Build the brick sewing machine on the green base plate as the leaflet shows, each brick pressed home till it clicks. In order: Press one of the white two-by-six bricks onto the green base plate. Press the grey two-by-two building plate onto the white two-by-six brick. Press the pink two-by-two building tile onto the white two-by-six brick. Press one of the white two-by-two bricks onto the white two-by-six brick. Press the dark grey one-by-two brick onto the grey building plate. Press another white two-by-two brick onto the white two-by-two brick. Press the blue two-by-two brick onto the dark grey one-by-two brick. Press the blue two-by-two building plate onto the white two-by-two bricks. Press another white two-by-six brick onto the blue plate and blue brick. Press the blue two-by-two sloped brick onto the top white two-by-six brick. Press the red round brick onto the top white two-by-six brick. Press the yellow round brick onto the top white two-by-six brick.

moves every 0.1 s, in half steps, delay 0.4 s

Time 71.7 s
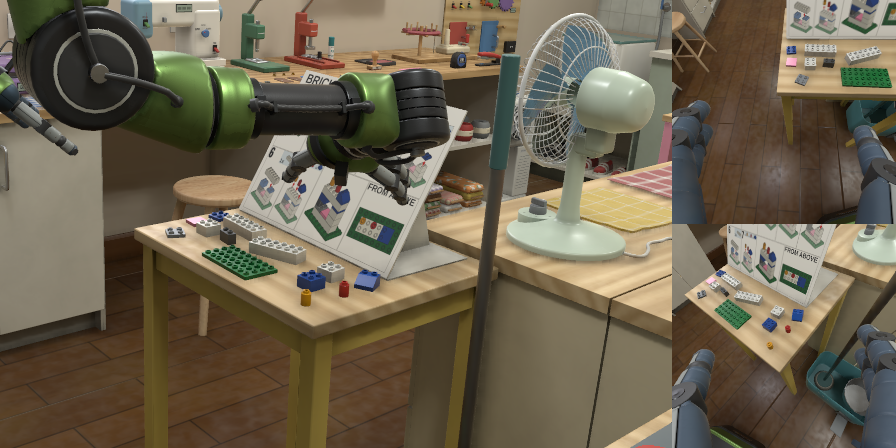C519 R509578531506561579599504490126t500425646i512574647m488574647e449531445 L393584599550566556566513426126t500575645i512426647m488426647e342532496

R499498498 L499498498
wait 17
Rt500501500i500499500m500499500 Lt500499500i500501500m500501500
R497492499t500505500i500495500m500495500 L497492499t500495500i500505500m500505500
R497482499 L497484499i500505500m500505500
R497472499t500504500i500496500m500496500 L497472499t500495500i500505500m500505500
R499464498t500501500i500501500m500501500 L499464498t500499500i500501500m500501500
R499466498t500507502i500495501m500495501 L499466498t500493502i500505501m500505501
R499470498t500502500i500498500m500498500 L499470498t500498500i500502500m500502500
Rt500506501i500495501m500495501 Lt500494501i500504501m500504501
Rt500512502i500491502m500491502 Lt500490502i500508502m500508502
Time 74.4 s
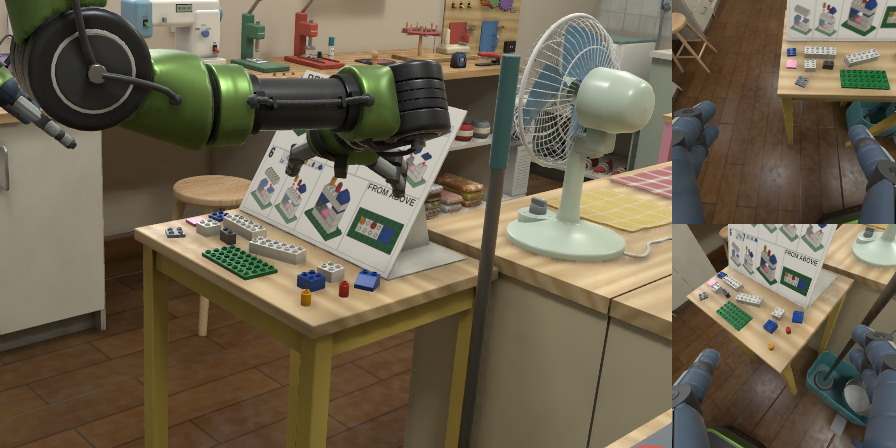C519 R509576531506561579599504490121t500430646i512568647m488568647e448531444 L393581599550566556566513426121t500570646i512431647m488431647e342532496

Rt500501500i500499500m500499500 Lt500502499i500499499m500499499
Rt500505501i500496501m500496501
Rt500492498i500505498m500505498
hold
Li500499500m500499500
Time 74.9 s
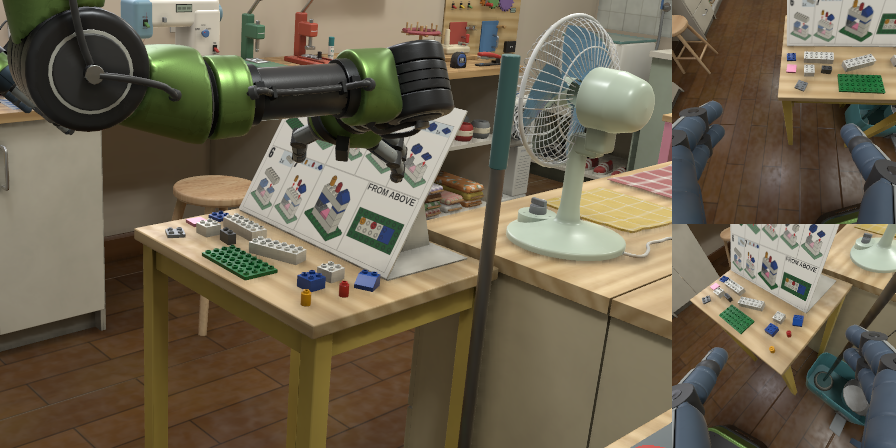C519 R509571531506561579599504490105t500440648i512562648m488562648e448531444 L393576599550566556566513426106t500561648i512438648m488438648e342532495

R499496496t500497499 L497498499
L497496499
hold
R497498499
hold
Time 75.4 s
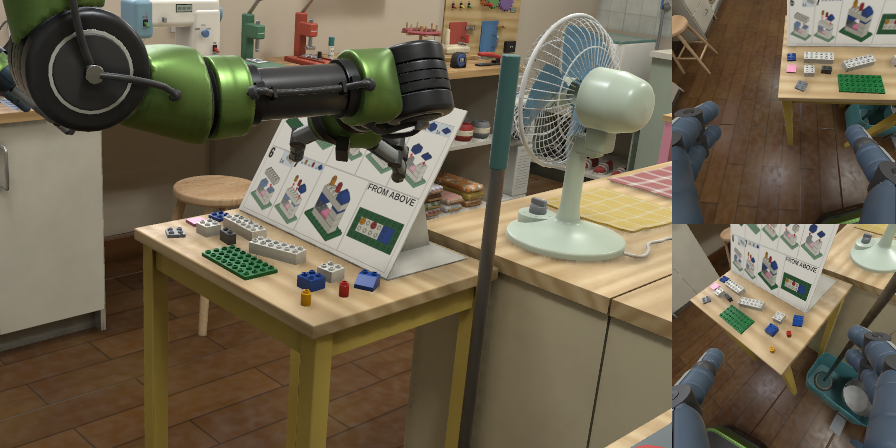C519 R509571531506561579599504490115t500434646i512566647m488566647e448531444 L393576599550566556566513426116t500567646i512434646m488434646e342532495

hold
B502502498
B508506494
B518513487
B528521479
B536527473
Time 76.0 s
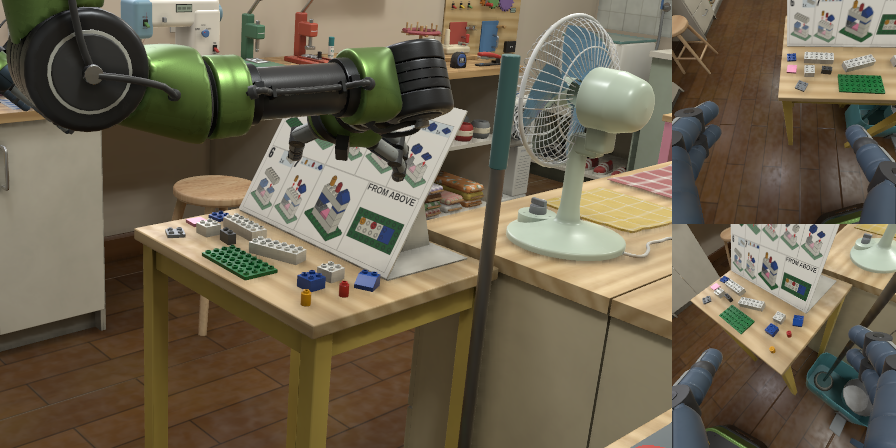C519 R509571531506561579599504490116t500433646i512566647m488566647e448531444 L393576599550566556566513426117t500567645i512434647m488434647e342532495

B543532468
B549535464
L500502500 B552538460
B554539459
B554539459
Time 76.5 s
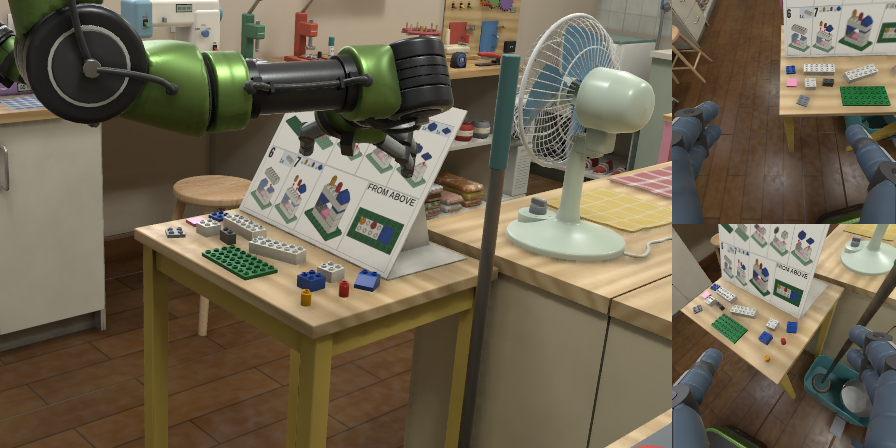C519 R513570537511560579598504483116t500433646i512566647m488566647e446531453 L402576613554565553561513422117t500567645i512434647m488434647e343532511

B552537461
B548535463
B543531467
B537527472
B528521479
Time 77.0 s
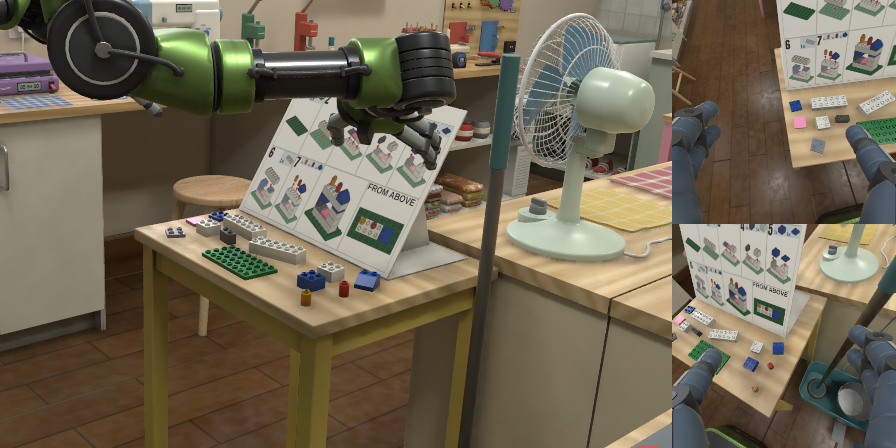C519 R523571552522561576595504469116t500433646i512566647m488566647e445531478 L424576643561566544548513413117t500567645i512434647m488434647e351532549

B519514486
B509507493
hold
hold
hold
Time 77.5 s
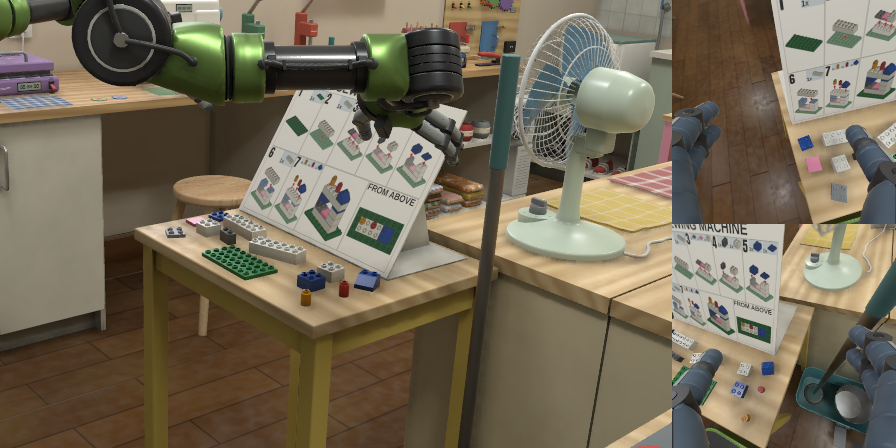C519 R531571561530561574591504460116t500433646i512566647m488566647e445531496 L442577661565566538540513409117t500567645i512434647m488434647e361532577

hold
hold
hold
hold
hold
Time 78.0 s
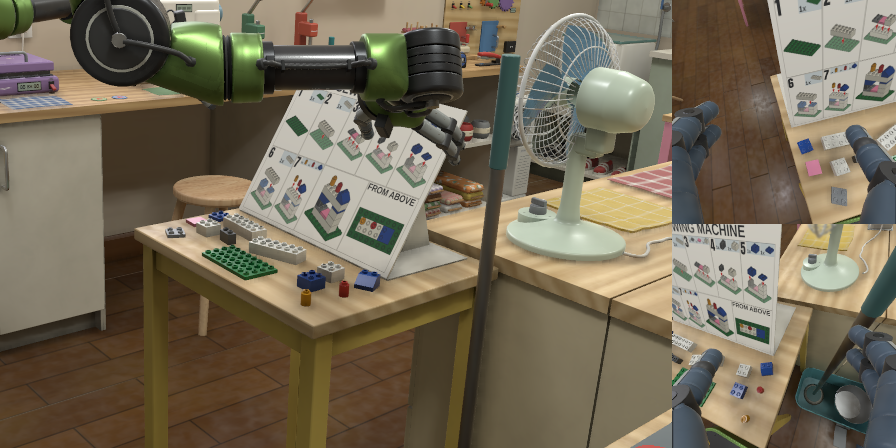C519 R532570560531560574591504458116t500433646i512566647m488566647e446531498 L444576662566565537539513409117t500567645i512434647m488434647e362532580

hold
hold
hold
hold
R498500501 L498502501
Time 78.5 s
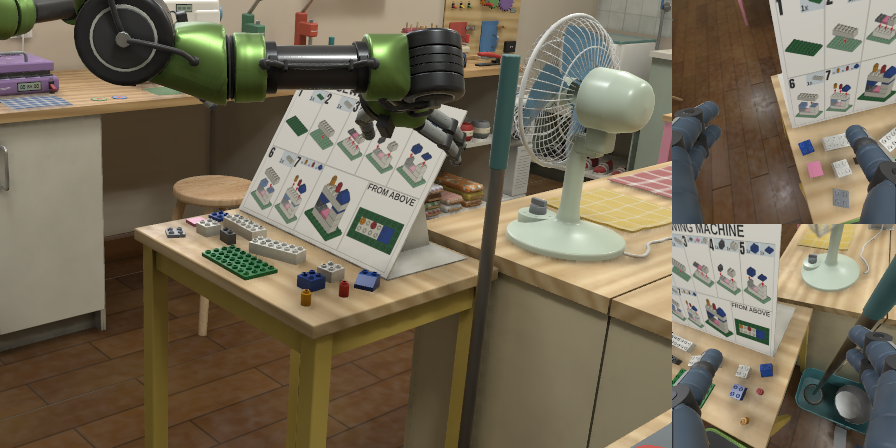C519 R532571561531561573591504458116t500433646i512566647m488566647e446531499 L444576663566566537539513409117t500567645i512434647m488434647e362532581

R497508499e500508500 L497508499e500508500
R497520499e500522500 L497520499e500522500
R497536497e500538500 L497536497e500538500
R499550498e503548501 L499550498e501548502
R499562498e503552501 L499562498e501552502
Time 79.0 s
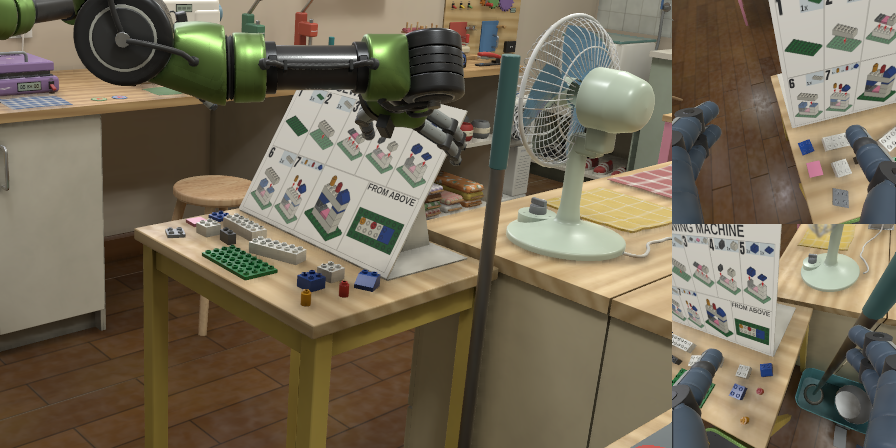C519 R532571561531561573591504458116t500433646i512566647m488566647e446531498 L444576663566566537539513409117t500567645i512434647m488434647e362532581

R500560500e503552501 L500560500e501552502
R497556499e502552499 L497556499e501552502
R497550499e500552500 L497550499e501552502
R497550499e500552500 L497550499e500552500
R497550499e502552499 L497550499e501552502
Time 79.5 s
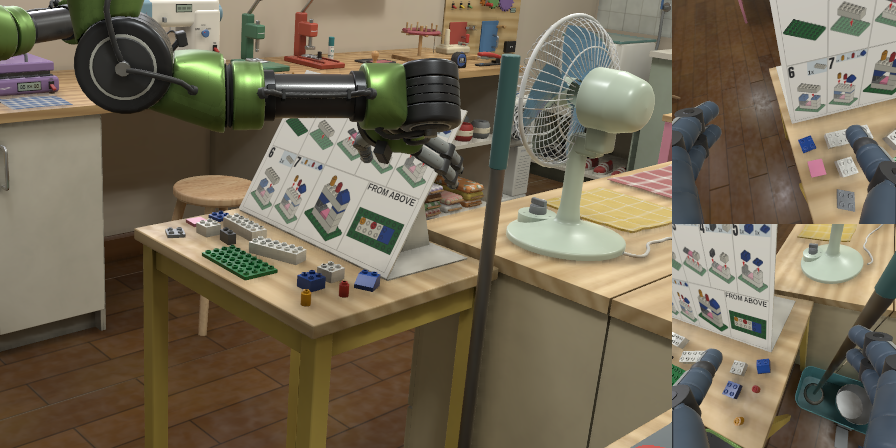C519 R532581561531560573591504459116t500433646i512566647m488566647e446539499 L444586663566566537539513409117t500567645i512434647m488434647e362540581

R497550499e502552499 L499550498e501552502
R499548498e502552499 L499548498e501552502
R499548498e502552499 L500548500e501552502
R500550500e502552499 L497550499e501552502
R498552501e502552499 L497552499e501552502
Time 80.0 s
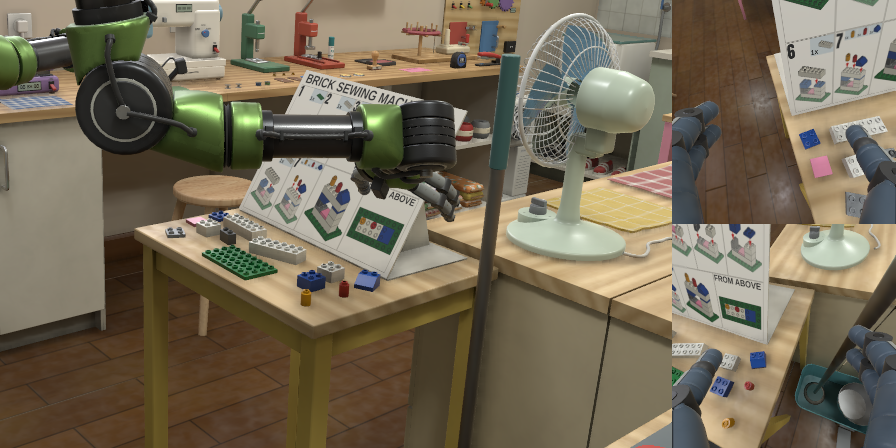C519 R532592561531560573591504458116t500433646i512566647m488566647e446550499 L444598663566566537539513409117t500567645i512434647m488434647e362551581

R498548501e500552500 L497550499e500552500
R497540499e500552500 L497540499e500552500
R497526499e500540500 L500526500e500540500
hold
R499502498
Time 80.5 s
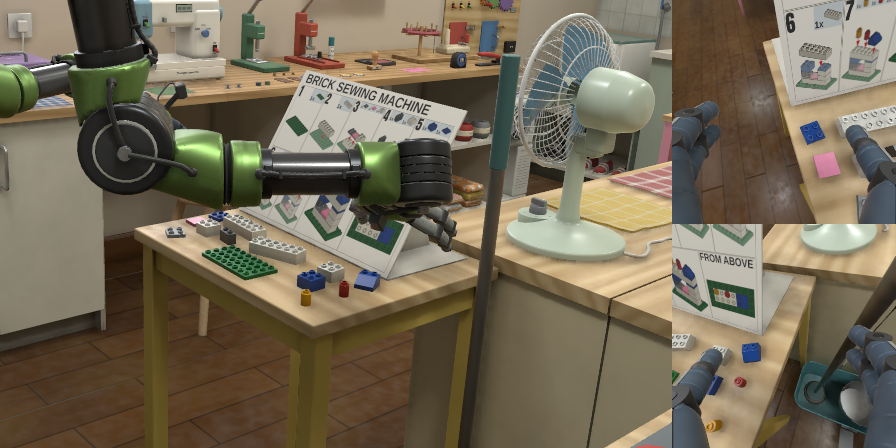C519 R532604561531560573591504458116t500433646i512566647m488566647e446561499 L444609663566566537538513409117t500567645i512434647m488434647e362562581

L497500499
L497500499
hold
hold
R486498514497502503500t500501500 L489494510t500492500i500508500m500508500
R472498529491504505500t500507501i500494501m500494501 L477486524t500488500i500512500m500512500
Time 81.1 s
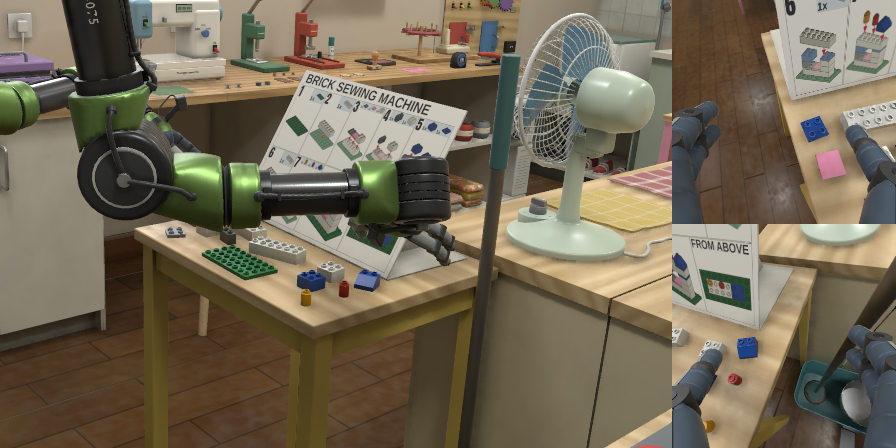C519 R532608561531561573591504458116t500433646i512566647m488566647e446568498 L444613663566566537539513409117t500567645i512434647m488434647e362569581

R453498551484508510500t500502500i500497500m500497500 L461476540t500488500i500512500m500512500
R439498567481510513500t500506501i500494501m500494501 L449468553t500495500i500501500m500501500
R429496579478514515500t500516502i500487502m500487502 L441464564t500492501i500506501m500506501
R423496586476514517500t500502500i500498500m500498500 L436462570t500497500i500504500m500504500
R421496591475514518500t500508500i500494500m500494500 L433468574t500496500i500504500m500504500
R421496591475514518500t500491498i500507498m500507498 L433476574t500501500i500499500m500499500
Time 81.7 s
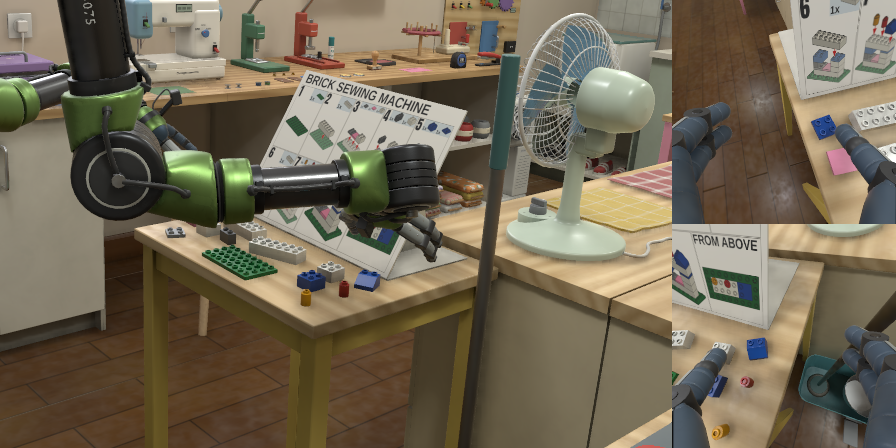C519 R527608567530566569589505455109t500437646i512562647m488562647e443569499 L440611667566566537538513409094t500556646i512445647m488445647e363569582

R421496591475514518500 L436486570t500489500i500507500m500507500
R421496591475514518500i500506499m500506499 L441492564t500499500i500502500m500502500
R421496591475514518500 L449496553t500494500i500505500m500505500
R421498591475514520500 L461498540t500505500i500499500m500499500
R422504590475516520500 L477498524
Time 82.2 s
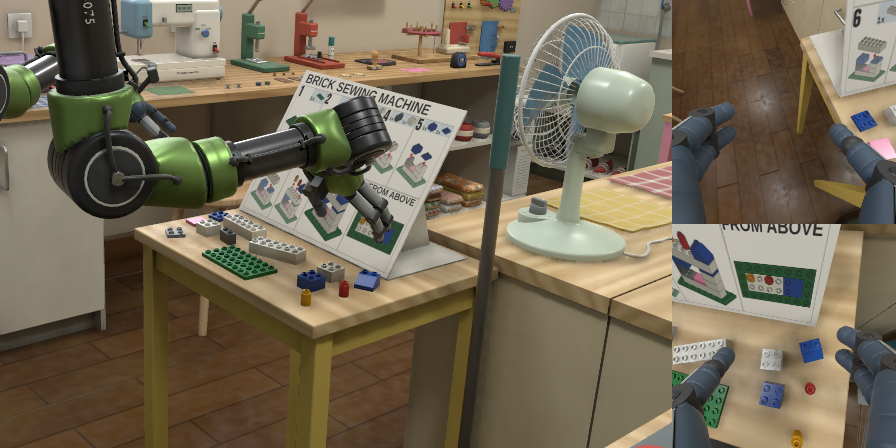C519 R511608586527581551583507445098t500442647i512558647m488558647e439569500 L427604683566565537538513409087t500552646i512448647m488448647e365569593

R422510590475516520500
R422522590475514518500 Lt500502499
R422532590475514518500
R422542590475514518500
R422548588475514518500
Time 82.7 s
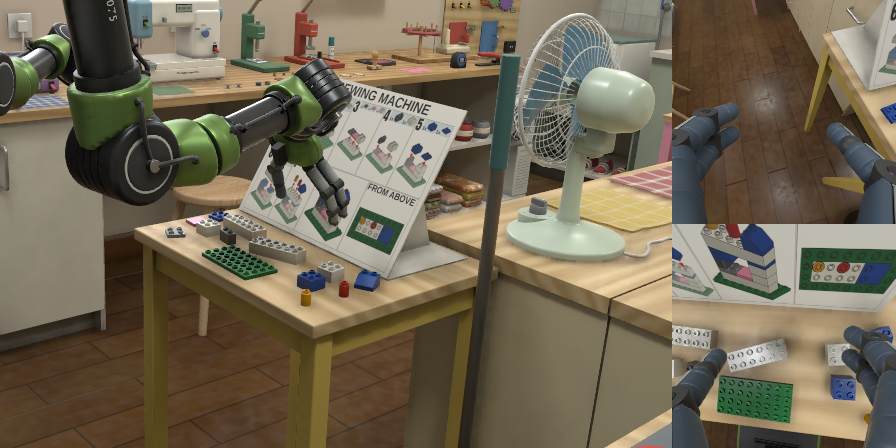C519 R495609606520593532575506434108t500437646i512562647m488562647e443568508 L418604693566566537538513409082t500550646i512451647m488451647e365567602

R425546585476514517500
R431542579478514516500
R443532566484510514500
R456524548487508511500
R472512527
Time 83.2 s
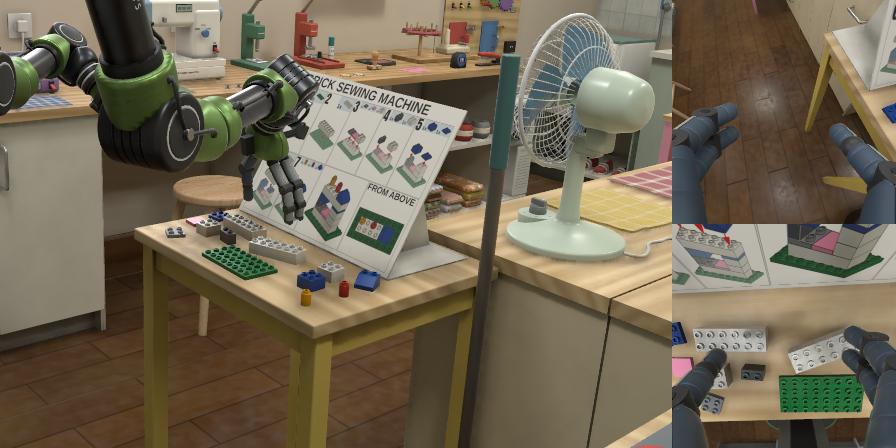C519 R480616624510599513568503426108t500437646i512562647m488562647e448563526 L418604693566566537539513409083t500551645i512451647m488451647e365567602

R487504511
hold
hold
hold
hold
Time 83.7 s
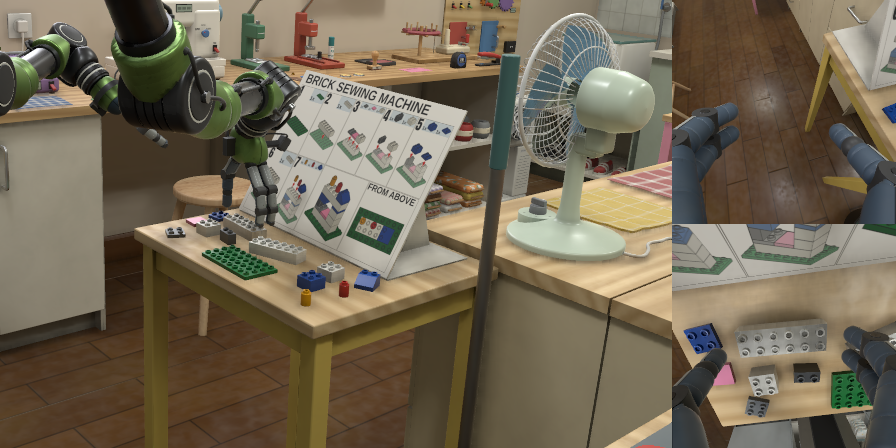C519 R468623637501600499562499421108t500437646i512562647m488562647e450555543 L418604693566566537539513409083t500551645i512451647m488451647e365567602

hold
R501498497 L501498497
R503498497
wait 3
R499506498
R499514498
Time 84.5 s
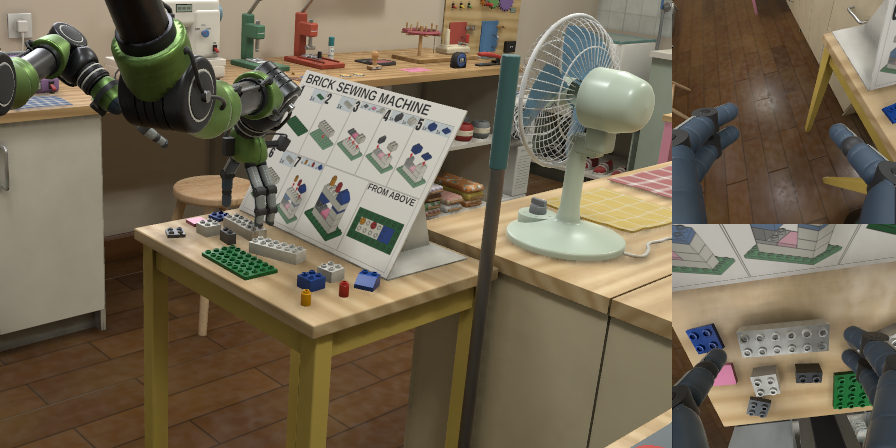C519 R468623638501600499562499421108t500437646i512562647m488562647e450555543 L418604693566566537539513409083t500551645i512451647m488451647e365567602

R501522497
R500526496t500504500i500496500m500496500
R500524496i500495500m500495500
R499518496t500504500i500495500m500495500
R499508498t500504500i500495500m500495500
Rt500504500i500495500m500495500
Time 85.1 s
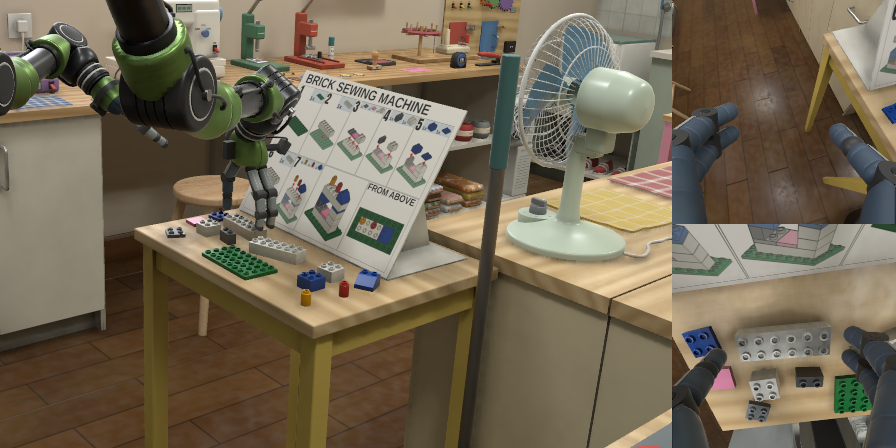C519 R468626638501600499562499421108t500437646i512562647m488562647e450555544 L418604693566566537539513409083t500551645i512451647m488451647e365567602

Rt500504500i500495500m500495500
Rt500504500i500495500m500495500
Rt500504500
Rt500516501i500488501m500488501
Rt500527499i500480500m500480500
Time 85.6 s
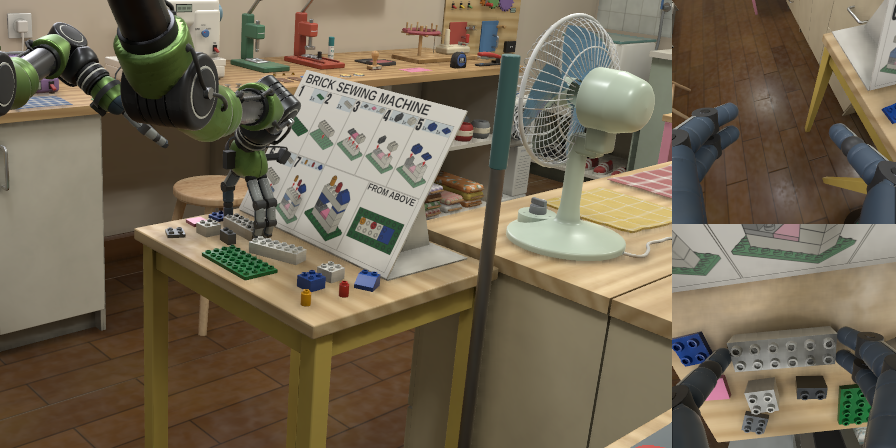C519 R468629638501600499562499421094t500443646i512554647m488554647e450554545 L418604693566566537539513409083t500551645i512451647m488451647e365567602

R499496498t500531498i500477500m500477500
R499490498t500531497i500475499m500475499
R499484498
R499474496
R500466494
R501460478
R502460459
R503466428
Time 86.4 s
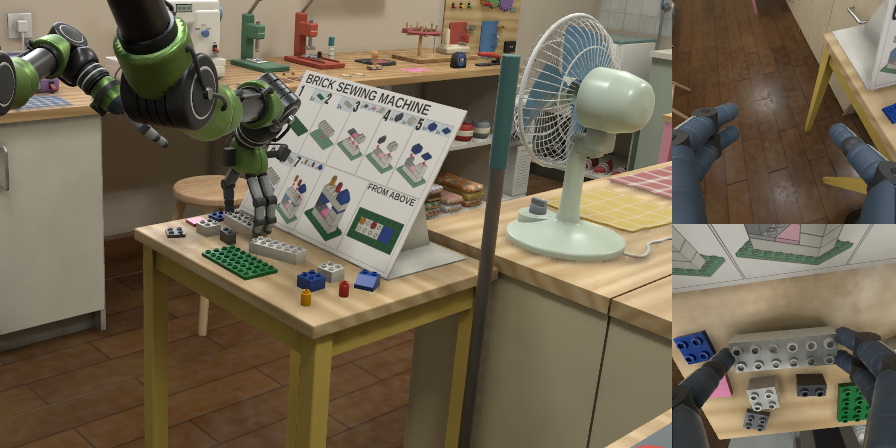C519 R468628638501600499562499421089t500446645i512553647m488553647e450554545 L418604693566566537539513409083t500551645i512451647m488451647e365567602

R506474406498498501500
R506488389
R505500381498496501500
R505514381
R505520387499496498500
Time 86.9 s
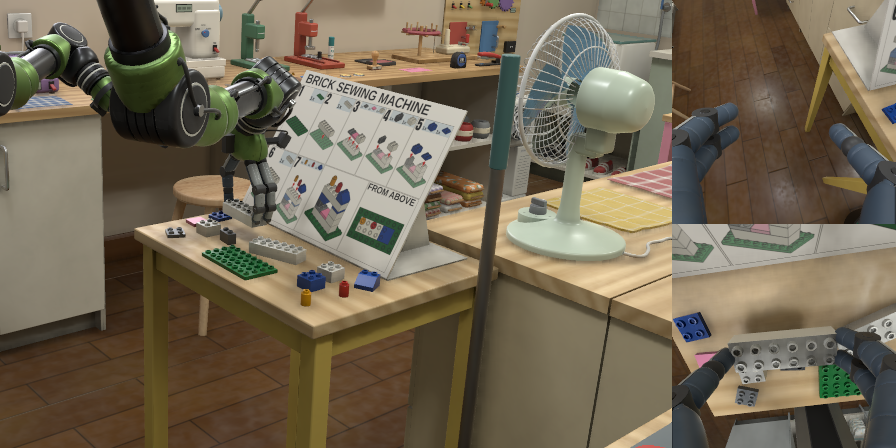C519 R469620630501600500562499421089t500447645i512553647m488553647e448558538 L418604693566566537538513409083t500551645i512451647m488451647e365567602

R506524406
R503524427
R502520454
R501516478
R500508494498500501500
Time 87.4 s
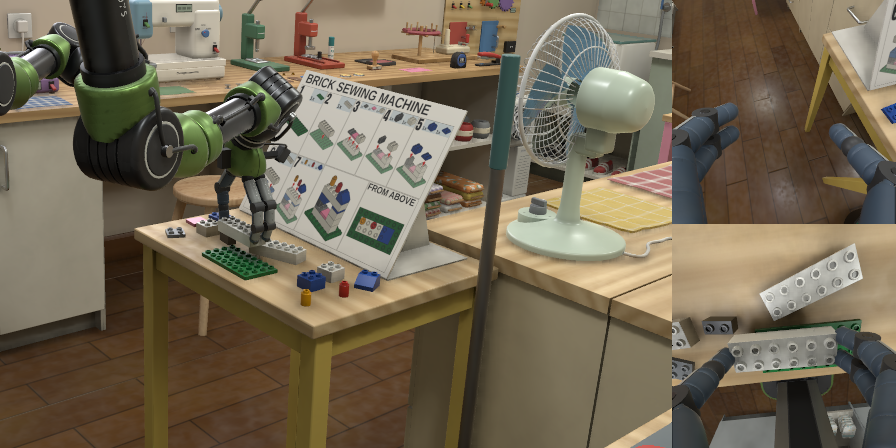C519 R469621608501600499563499423089t500447645i512553647m488553647e443566517 L418604693566566537538513409083t500551645i512451647m488451647e365567602

R499504498
hold
hold
hold
R499502498
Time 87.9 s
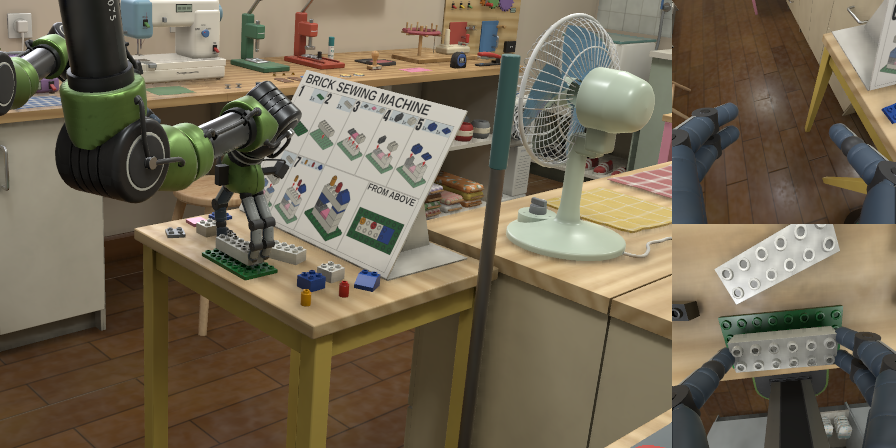C519 R470625599501600499564498423089t500447645i512553647m488553647e440568509 L418604693566566537539513409083t500551645i512451647m488451647e365567603

R499506498501500502500
R500508500
R499506498
R499506498
hold
R499506498
R499510498
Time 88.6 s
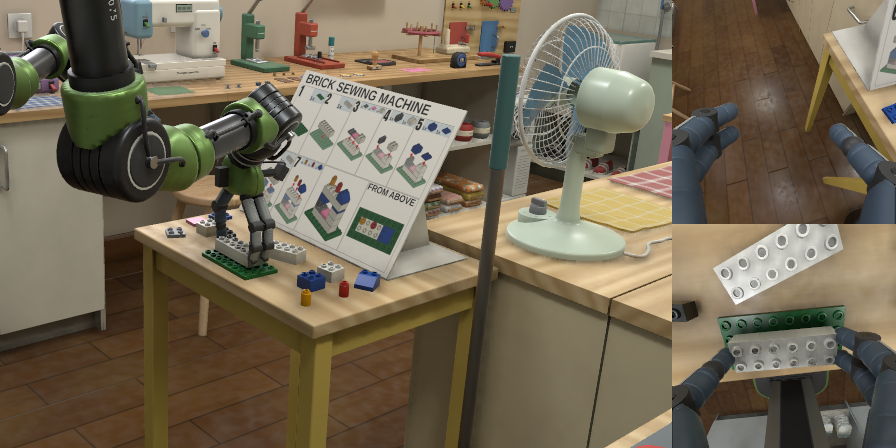C519 R470626599500600499564499423089t500447645i512553647m488553647e440568510 L418604693566566537539513409083t500551645i512451647m488451647e365567602

R500512496
R500516496
R500518496
R500522496
R500524494
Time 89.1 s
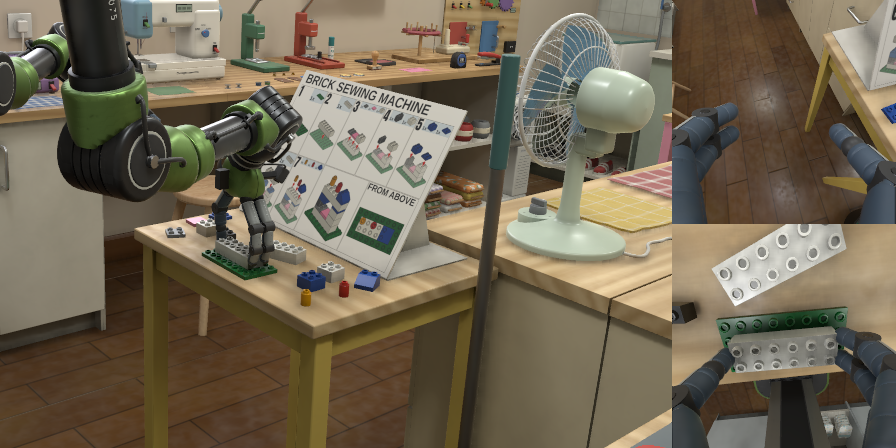C519 R470627599500600499564499423089t500447645i512553646m488553646e440568510 L418604693566566537539513409083t500551645i512451647m488451647e365567602

R500528494
R497530492
R497532492
R497532491
R497532491
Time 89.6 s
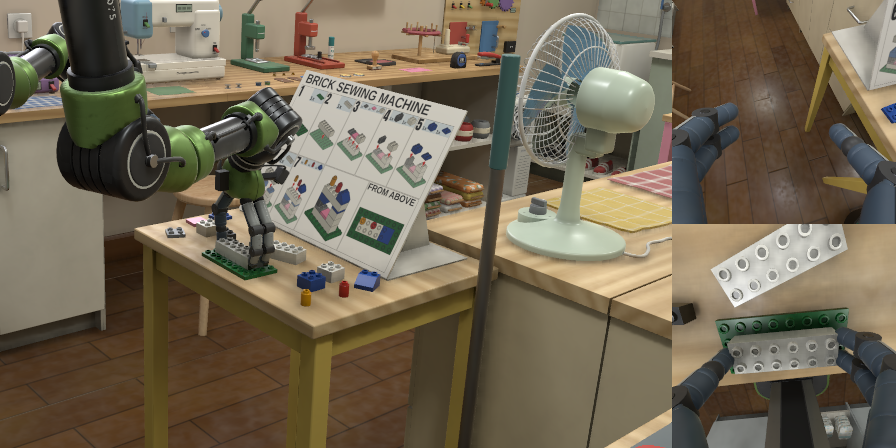C519 R470628599500600499564499423089t500447645i512553646m488553646e440568510 L418604693566566537539513409083t500551645i512451647m488451647e365567603

hold
R498532490 L502500499
hold
hold
R496534489509500490500
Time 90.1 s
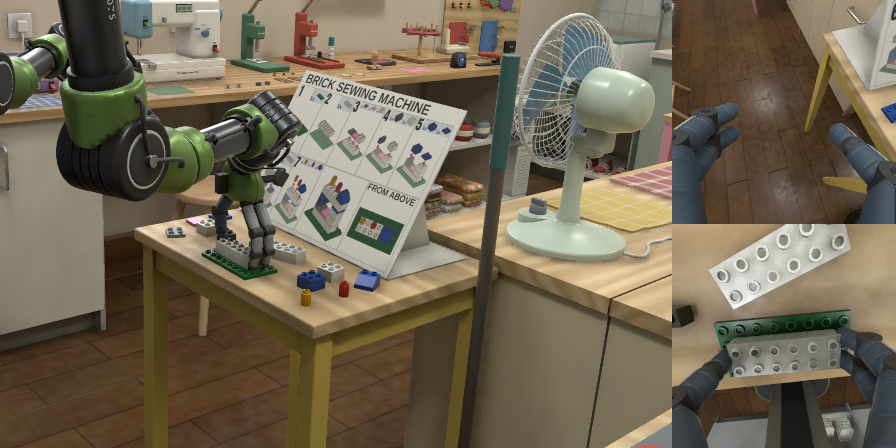C519 R470629599501600499564499423089t500447645i512554646m488554646e440568510 L418604693566566537539513409083t500551645i512451647m488451647e365567603

R496534489516500481500
R496536489516500481500
R496538489
R498538490
hold
hold
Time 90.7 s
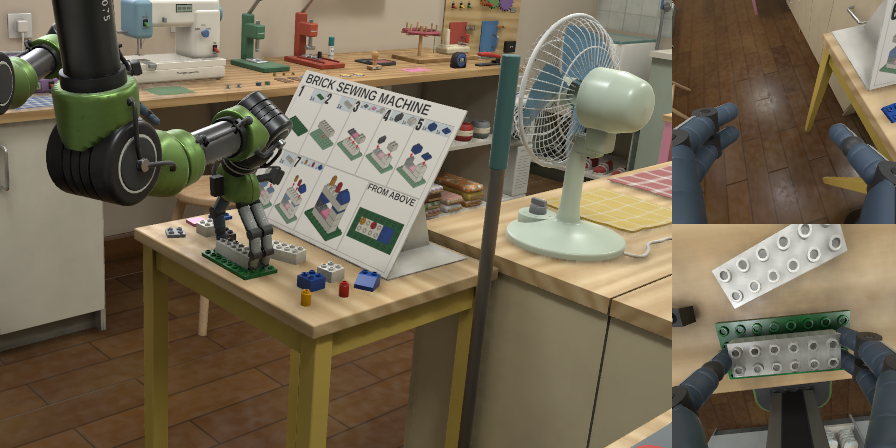C519 R470629599506600503564499423090t500447645i512554646m488554645e438568507 L418604693566566537539513409083t500551645i512451647m488451647e365567603

R498538490510498492500
R498540488518498485500
R498542488
R500544489511498494500
hold
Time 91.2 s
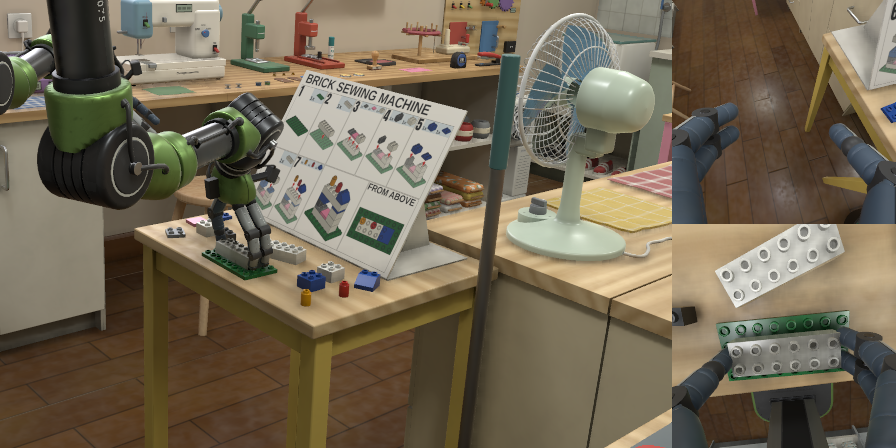C519 R469629599512599507563498423090t500448644i512554646m488554645e437569504 L418604693566565537539513409083t500551645i512451647m488451647e365567603

hold
hold
R504528492
R504514494t500522500i500480500m500480502
R503504497t500508500i500493500m500493501
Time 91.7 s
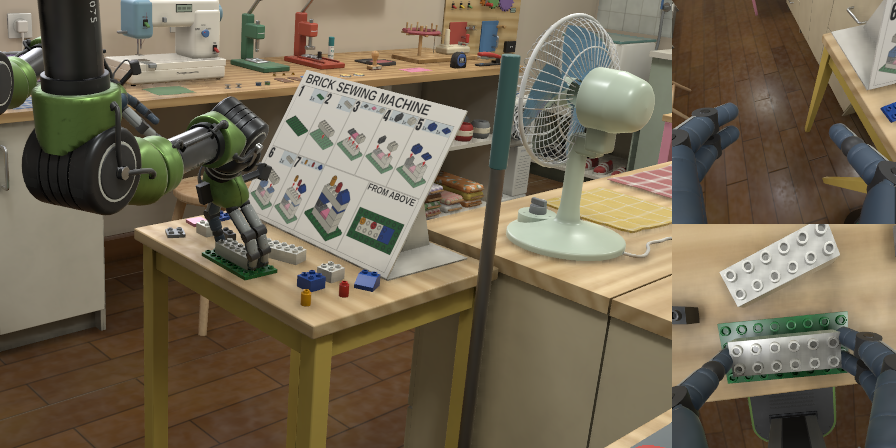C519 R469629599521597513563497423090t500448644i512554646m488555644e434569500 L417603693566565537539513409083t500551645i512451647m488451647e365567603

R503498497t500499500i500501500m500501500
Rt500498500i500503500m500503500
Rt500497500i500504500m500504500
R499498496504500500500t500497500i500504500m500505500
Rt500493500i500506500m500506501
Rt500495501i500502500m500503502
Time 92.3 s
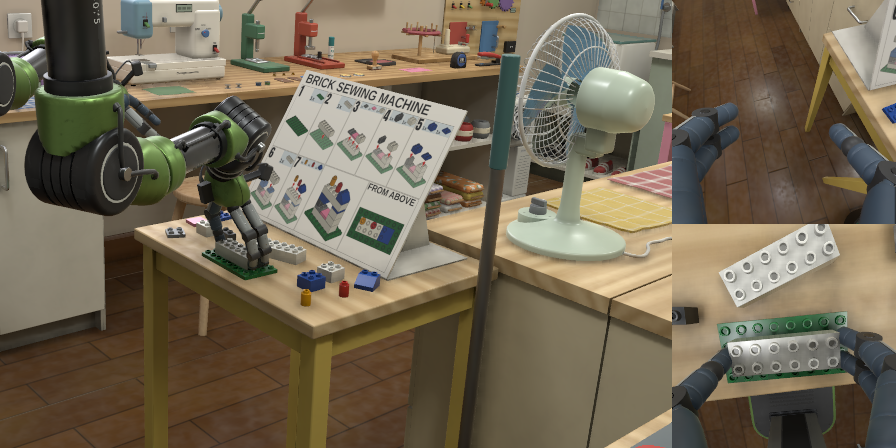C519 R469629599519597513564498423092t500446644i512554646m488554644e434569499 L418604693566566537539513409083t500551645i512451647m488451647e365567603

Rt500498501m500500502
Ri500498500
Ri500499500m500498501
R502492499497500503500m500498501
R502484499493500509500m500498501
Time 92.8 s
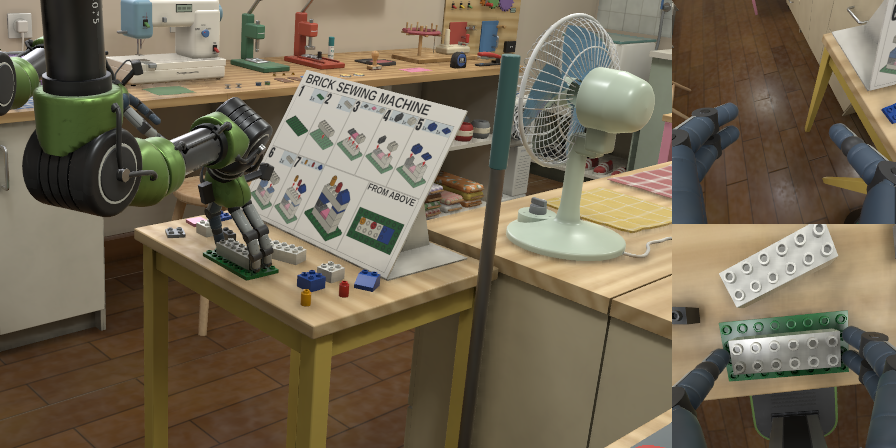C519 R469628599519597515564500423105t500439645i512561646m488562645e434569498 L418604693566566537539513409083t500551645i512451647m488451647e365567603

R503472501487500516500
R502468499482500521500
R502468499481500524500
R502474499481500524500
R502484499487500516500
R501492497493500509500
